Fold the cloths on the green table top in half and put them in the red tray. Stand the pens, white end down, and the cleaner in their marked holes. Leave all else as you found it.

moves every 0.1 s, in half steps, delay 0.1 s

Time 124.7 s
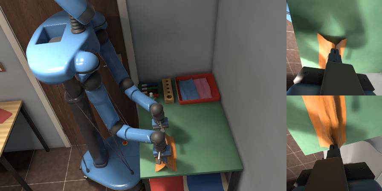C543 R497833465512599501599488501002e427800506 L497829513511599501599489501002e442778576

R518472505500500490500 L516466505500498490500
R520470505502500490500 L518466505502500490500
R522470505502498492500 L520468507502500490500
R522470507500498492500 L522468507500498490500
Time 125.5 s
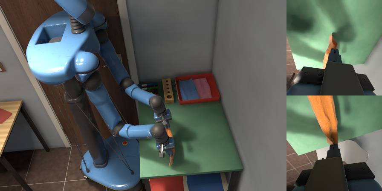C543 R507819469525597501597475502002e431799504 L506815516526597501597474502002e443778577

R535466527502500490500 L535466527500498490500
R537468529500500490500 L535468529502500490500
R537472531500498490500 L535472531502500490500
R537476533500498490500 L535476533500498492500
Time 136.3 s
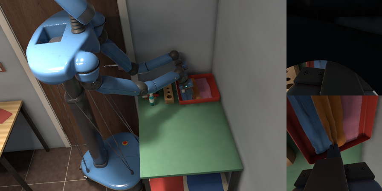C543 R551837604538593501593462504002e465771558 L546836653538593502593462504002e447791635

R484512499500500508500 L484514501500500508500
R484514499500500508500 L482516501500500508500
R484514499500500508500 L482516499500500508500
R484514499498500510500 L482518499500500510500
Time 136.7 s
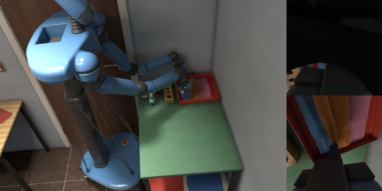C543 R548841604532595502595468504002e465771558 L543839653532595501595468504002e446792635

R484514499498500510500 L484516499500500510500
R486512498500500508500 L486516500500500508500
R486512498500500506500 L486514500500500506500
R488510498500500506500 L486510500500500506500
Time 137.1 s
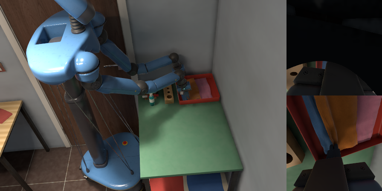C543 R545844604526597501597474504002e466770558 L539843653526597501597474504002e446792635

R490506498 L490508500
R494502498498500502500 L494506500500500502500
R498502500498500502500
R500500500 L498500500500500502500
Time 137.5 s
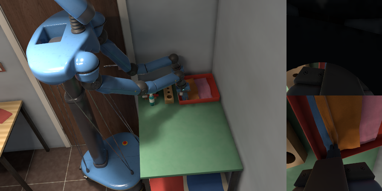C543 R542845604523597501597477504002e466770558 L537845653523597501597477504002e446792635

hold
hold
hold
hold
R500498500500500500521 L500498500500500500516
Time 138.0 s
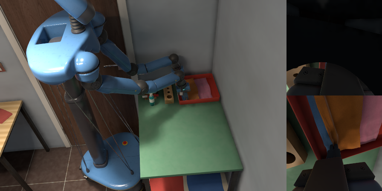C543 R542846604522597501597478504002e466769558 L537845653522597501597478504002e446792635

hold
hold
hold
L500500500
hold
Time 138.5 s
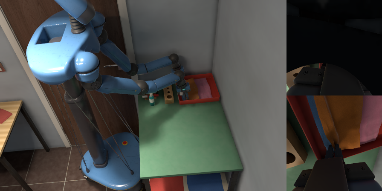C543 R543845604522597501597478504017e466769558 L537845653522597501597478504018e446792635

R500500500
hold
R498498500 L500498500
R496494500 L500494500
R494490500 L500490500
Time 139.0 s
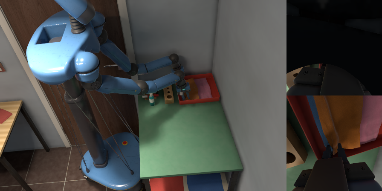C543 R542845604522597501597478504023e466769558 L537845653522597501597478504018e446792635

R492486498 L500486500
R490482498500500502500 L498482500
R488480500 L498478500500500502500
R490478500 L500478500
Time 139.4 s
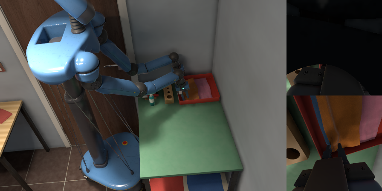C543 R541842604522598501598478504023e464772557 L537842653522598501597478504018e446792635

R492478498500500502500 L500476500
R494476496500500502507 L500474498500500502504
R494470494500500502500 L498472494500500504500
R496466492500500504514 L498466492498500504508
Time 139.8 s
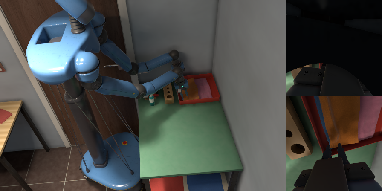C543 R539837603521598501598479504023e462774556 L537837653521598501598479504019e447791635

R498462488500500504500 L498462488498500506500
R499460484500500504513 L498460486500500506504
R499462484498500506500 L498462486500500506500
R498468486498500504507 L496468488500500506504
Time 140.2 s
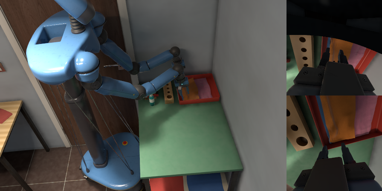C543 R538829600518598501598482504045e462775555 L536828650517599501598483504030e450789635

R500476490500500502500 L498476492500500504500
R500486494500500502500 L498486496
R500494498
hold
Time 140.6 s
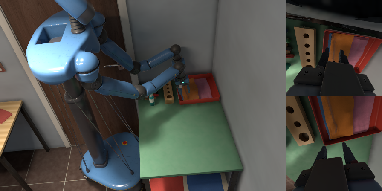C543 R538824599516599501599484505052e463775554 L536824649514599501599486504034e452788634

L500500500
hold
B497499500
B487496500
B472491501
B459486501
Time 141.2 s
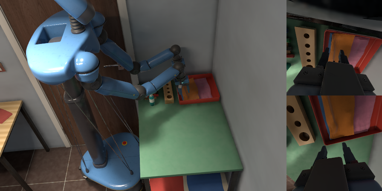C543 R537825598515599501599485505052e461775553 L535825648514599501599486504034e450788634

B450483501
B445482501
B445483501
B450484501
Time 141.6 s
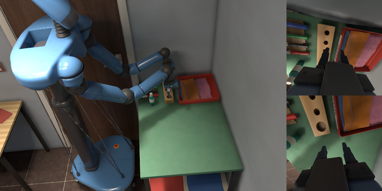C543 R516824591516599501599484505052e441775546 L513824641514599501599486504034e429788626

B459487501
B470490501
B484495500
hold
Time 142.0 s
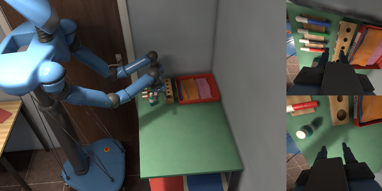C543 R496824584516599501599484505052e422775539 L494824634515599501599485505034e410788619

hold
hold
hold
hold
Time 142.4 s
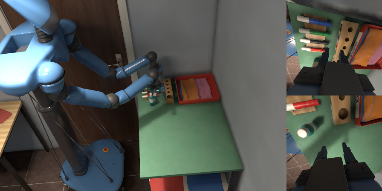C543 R497825584515599501599484505052e421775539 L494825634514599501599486505034e410788619

hold
hold
hold
hold
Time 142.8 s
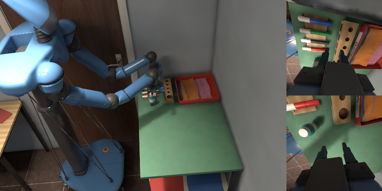C543 R496824584516599501599484505052e421775539 L493824634515599501599485505034e409788619

hold
R498498498500500500503 L498500500500502500500
R498498496502500500505 L496498498500506500500
R498498496504500500500 L496500498500510502500
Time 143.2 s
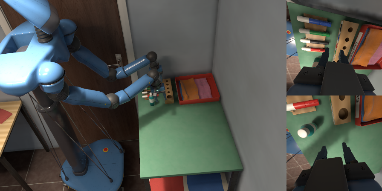C543 R496824584516599501599484505052e421775539 L493824634514599501599486504034e409788619

R498498494506502502508 L496502498500516504500
R498498492508502502500 L496502498498520504500
R498498492510502502500 L494502498498524506500
R496496490512502502500 L492502498500528506500
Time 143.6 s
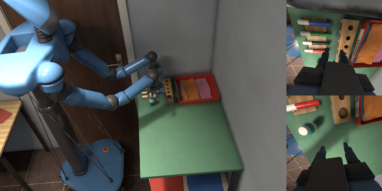C543 R496824582515599505599485503060e420777537 L493825633512599499599488493034e410788619

R496496486514502502505 L492504498500530506500
R495496484514502502500 L492504496498530506500
R496496486516502501503 L492504496498532508500
R495496484516502503500 L492504498498534508500
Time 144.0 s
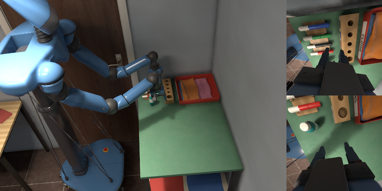C543 R495823580514598515599486501065e418780532 L491826633507600496595492471034e411787620

R493494484516502503500 L492504498498534506500
R493494482518502503500 L490506498498534506500
R493494482518504503505 L490506498498532508497
R495492482518504503500 L492506498498530508500
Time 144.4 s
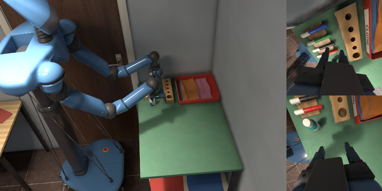C543 R494822576512596527599488497068e416784526 L489827633500600494585497447034e413786620

R495494482520502501503 L492506496498528506497
R493494480520502501500 L492508496498528506500
R493492480518504503500 L492508498496528508500
R495492482518504503500 L492510498496530510500
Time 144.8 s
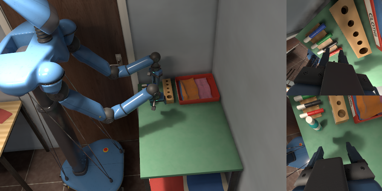C543 R492821572512591540599490493076e413788520 L487829632493600493571500430031e414785620

R495494482520502503505 L492514498496532510500
R495494482518502503500 L492516498494534510500
R495494482516502503500 L492518498494534512500
R493494484516502503500 L490520496494532512500
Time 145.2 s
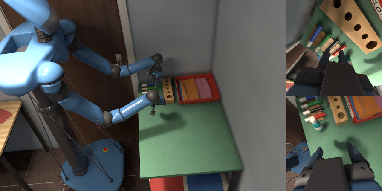C543 R491819568511584552599494490081e411790515 L486832632484598493552502415031e417783621

R495492484516504501505 L492518496494532512500
R495494484516504501500 L492518498496532512500
R496494486514502502503 L492518498496530510500
R498494488512500502500 L492518498494526510500
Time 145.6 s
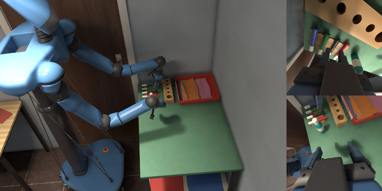C543 R490818565511578562599497487086e408792511 L484836631473596494529503404031e421779620

R498496490510502502500 L494516498494524510500
R498498492508502502500 L496512500496520508500
R498496492506500502505 L496512500498516506500
R498496494504500502500 L496508498498512504500
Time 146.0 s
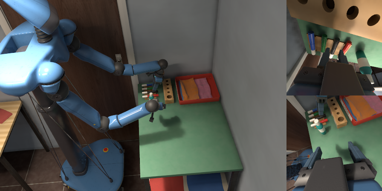C543 R490817562510572568599499486089e407793509 L482840631465593497511501401031e425776620

R498498498504500500500 L498504498498508502500
hold
hold
hold
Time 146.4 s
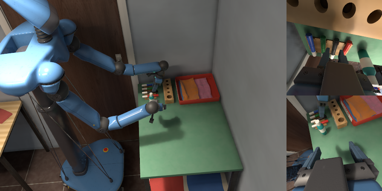C543 R490817562510571570599500486094e406793508 L482841631463593498505500400031e426775620

L498502500
L496506500500500502500
L494512500
L494516500500500502500
L492520498500500504500
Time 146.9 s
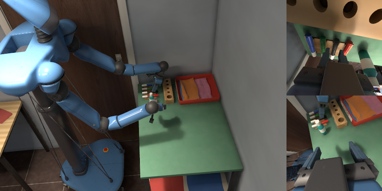C543 R490817562510571570599500486094e406793508 L481843631462592498505500400031e426775620

L492520498500500504500
L492518498500500504500
L494516500
L496512500500500502500
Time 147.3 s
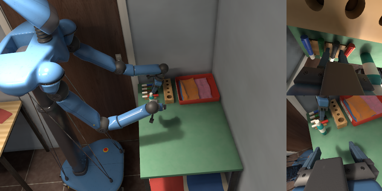C543 R490817562510571570599500486094e407793508 L480847630459591498505500400031e427774620

L496508500
L498504500
hold
L498504500500500500496
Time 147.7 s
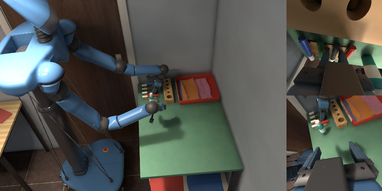C543 R490817562510571570599500486094e407793508 L479849631458591498505500400031e428773620

hold
hold
hold
hold
L498504498500500500496
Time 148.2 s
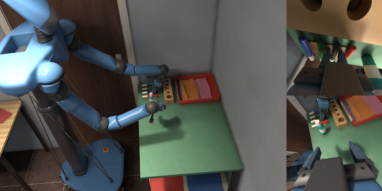C543 R489817562510571570599500486094e407793508 L479849631458591498505500400027e428773620

hold
L498504500500500502496
hold
L498504500500500500496
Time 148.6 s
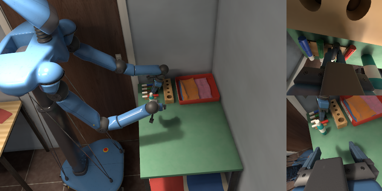C543 R489817562510571570599500486094e407793508 L479849630458591498505500400019e428772620

R500500500
L498504500500500500496
hold
L498504500500500500496
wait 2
L498498500500500498505
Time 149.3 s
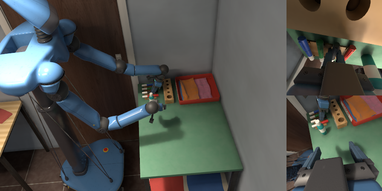C543 R489817562510571570599500486094e406793508 L479849630458591498505500400017e428772620

L498492500
L500484502500500496500
L500476502500500494500
L500474500500500492500
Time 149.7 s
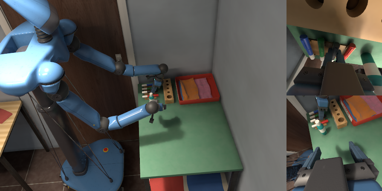C543 R490817562510571570599500486094e406793508 L479846631460592498505500400017e426775620

L500474498502500492500
L502474500502500490500
L504474502502500488500
L504474502499500484500
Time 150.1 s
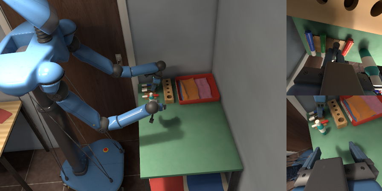C543 R490817562510571570599500486094e406793508 L480841631467594499505500400017e421780619

L502474502499500482500
L504474504501498478500
L506472504501498476500
L508472504501498474500
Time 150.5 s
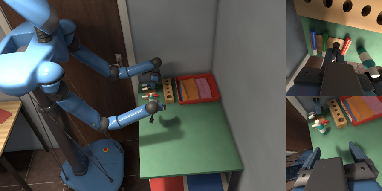C543 R490817562510571570599500486094e406793508 L481835631482598499505500400017e414785618

L508472506503498472500
L508474506503498472500
L508474506501498474500
L508476506501498474500
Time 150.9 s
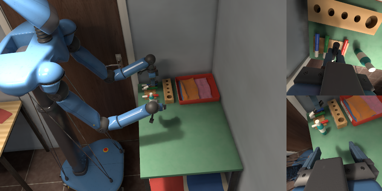C543 R490817562510571570599500486094e406793508 L483829632503600500507500400017e406791618

L508480506503498474500
L508482506503498474500
L508480508503498474500
L508480508503496474500
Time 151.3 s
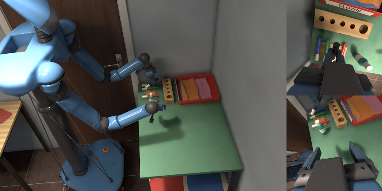C543 R490817562510571570599500486094e406793508 L484824634523597502508500400017e399794617

L508482508503496472500
L510482510503496472500
L510482512503496472500
L510482512503496472500
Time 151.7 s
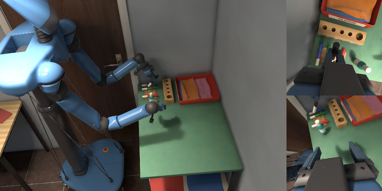C543 R489817562510571570599500486094e406793508 L487820636542590505511500401017e391798616

L510484512503496474500
L512486512503496474500
L512486514503496474500
L510490514503496476500
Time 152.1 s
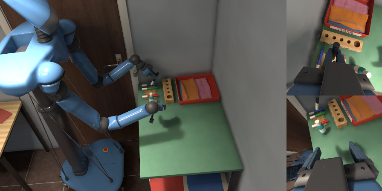C543 R490817562510571570599500486094e406793508 L489817638559580509514500401017e383800615

L510492514503496478500
L512494514503496480500
L515496516503496480500
L517498517505496480500
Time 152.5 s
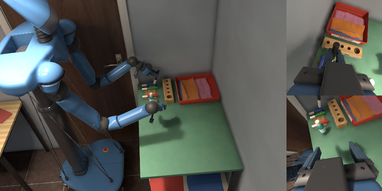C543 R489817562510571570599500486094e406793508 L492815641571569512517500402017e378801614

L519500517505496480500
L521500519503496480500
L521500519503496482500
L523500519503496484500
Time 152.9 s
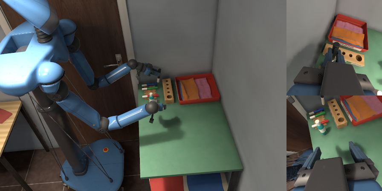C543 R489817562510571570599500486094e406793508 L496815646580557516520500402017e375801614

L521502517504496486500
L521502515504496488500
L518504511504498490500
L516504509502498494500
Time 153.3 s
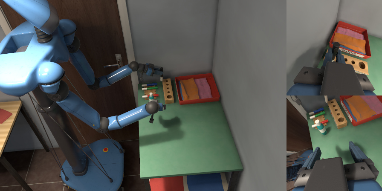C543 R490817562510571570599500486094e406793508 L501816649585548520523500403017e376801614

L516506509500498496500
L518506507502498496500
L518508507502498496500
L516508505500500496500
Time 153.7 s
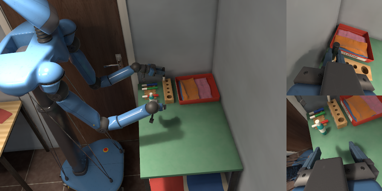C543 R489817562510571570599500486094e406793508 L505817651587545522524500403017e378801615

L514508506500500496500
L514508506
L512506504
L508506504
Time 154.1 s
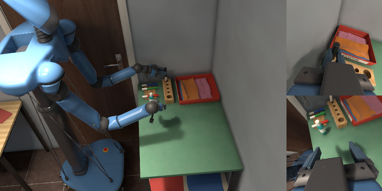C543 R489817562510571570599500486094e406793508 L509819652588543522525500403017e381800616

L506504502500498498500
hold
hold
hold
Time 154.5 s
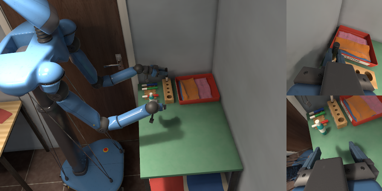C543 R490817562510571570599500486094e406793508 L510820653588542523525500403017e382800616

hold
hold
L498498500
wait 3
L500500500
L500502500
L500504500
L500504500
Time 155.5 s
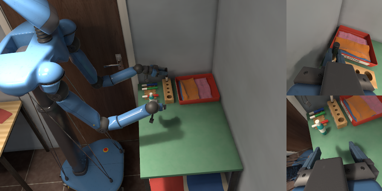C543 R490817562510571570599500486094e406793508 L510820653588542523525500403017e382800616

L500504500
L500506500
L500508500
L500510500
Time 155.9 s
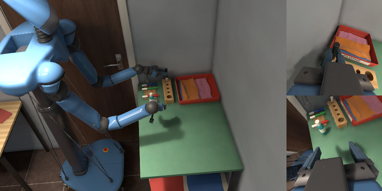C543 R490817562510571570599500486094e406793508 L510822653588542523525499403017e382800616

L500510500
L500510500
L500510500
L500512500
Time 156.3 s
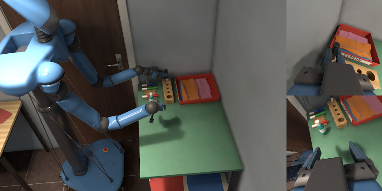C543 R490817562510571570599500486094e406793508 L510824653588542523525499403017e382800616

L498514500
L498514500
L500514500
L500512500
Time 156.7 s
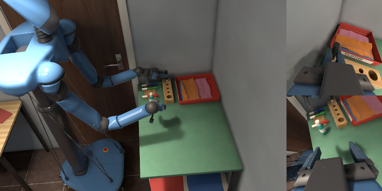C543 R490817562510571570599500486094e406793508 L510827653588542523525499403017e382800616

L500508500
L500506500
hold
hold
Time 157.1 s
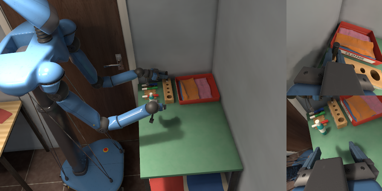C543 R490817562510571570599500486094e406793508 L510829653588542523525499403017e382800616

hold
L498498500502500500515
hold
hold
L500500500
